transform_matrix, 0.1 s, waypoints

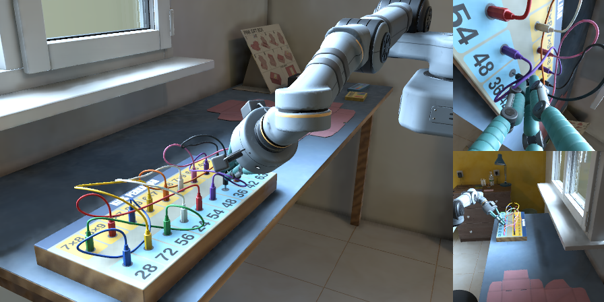R 442 320 87, 65 -44 -62, 75 50 42, 7. Camera 58 1030 430, 45 -82 -35, -88 -48 0
matrix: -0.126 0.753 0.646 0.442 0.743 0.503 -0.442 0.320 -0.658 0.424 -0.622 0.087; gripper: 0.007

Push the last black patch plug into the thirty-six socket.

matrix: -0.129 0.756 0.642 0.443 0.741 0.503 -0.444 0.319 -0.659 0.418 -0.625 0.082; gripper: 0.000
